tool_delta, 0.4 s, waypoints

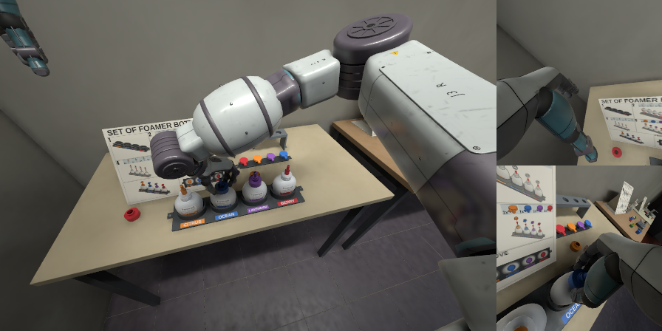R -99 459 378, 0 100 0, 74 0 68, 39, tips 19 29 153, 34 87 154, 9 90 154. L -431 77 390, 0 100 -1, 72 -1 -70, 119, tips 21 14 152, 30 -130 154, 6 -130 154. Base. Head -14 44. Camera 578, 0 69 72, 100 0 0

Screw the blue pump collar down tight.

R500500501501499499486t508509499i499496499m500495499 L500499500500500500500 B500500500 E502499
